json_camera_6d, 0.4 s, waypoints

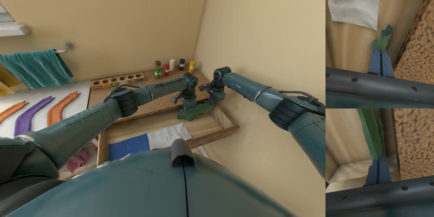R 301 -36 686, 7 62 78, -30 -73 61, 2. L 139 6 651, 9 62 78, -30 -73 62, 2. Base. Camera 1272, 0 -65 -76
{"right": {"position": [0.301, -0.036, 0.686], "rotation": [-0.951, 0.278, -0.136, -0.301, -0.733, 0.610], "gripper": 0.002}, "left": {"position": [0.139, 0.006, 0.651], "rotation": [-0.948, 0.292, -0.124, -0.304, -0.727, 0.616], "gripper": 0.002}, "base": [0.000, 0.000, 0.000]}

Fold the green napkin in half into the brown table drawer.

{"right": {"position": [0.310, -0.006, 0.685], "rotation": [-0.954, 0.267, -0.138, -0.294, -0.734, 0.611], "gripper": 0.001}, "left": {"position": [0.146, 0.037, 0.650], "rotation": [-0.953, 0.283, -0.113, -0.290, -0.731, 0.618], "gripper": 0.003}, "base": [0.000, 0.000, 0.000]}
